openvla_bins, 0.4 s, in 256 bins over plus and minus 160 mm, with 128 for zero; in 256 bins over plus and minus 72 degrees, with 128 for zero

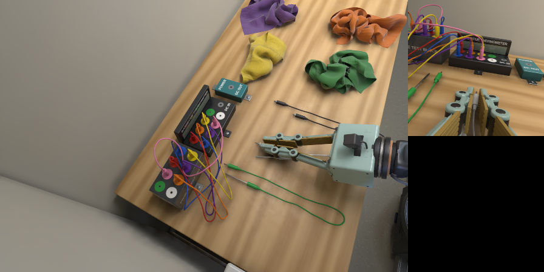R 191 25 635, -76 -8 64, 41 -83 38, 10. Base. Camera 615, -14 -48 -87

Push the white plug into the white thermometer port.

121 107 88 127 128 128 0 128 128 128
